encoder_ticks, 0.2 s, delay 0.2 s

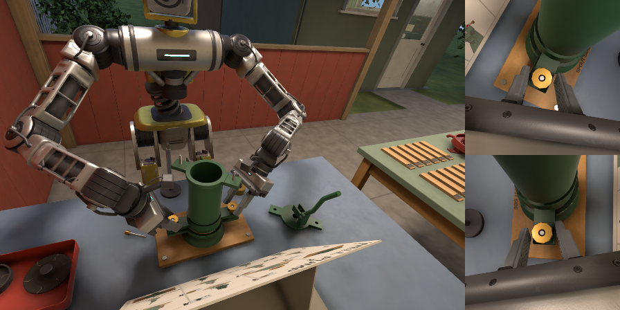R joints 48 33 -53 85 87 -81 -65, 462 -92 81, -13 56 -82, 98 22 0, 38. L joints 43 38 -53 100 72 -68 -30, 461 76 82, 15 -55 -82, -97 -25 -1, 38. Torso joints 399. Base. Camera 846 -137 570, -73 36 -58, 37 92 11
2598,2425,1450,3010,3035,1122,1305,38,2539,2476,1441,3187,2864,1273,1707,38,399,0,0,2048

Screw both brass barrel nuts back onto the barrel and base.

2757,2232,1344,2667,3062,856,753,38,2383,2378,1516,3356,2364,1148,2350,38,400,0,0,2048
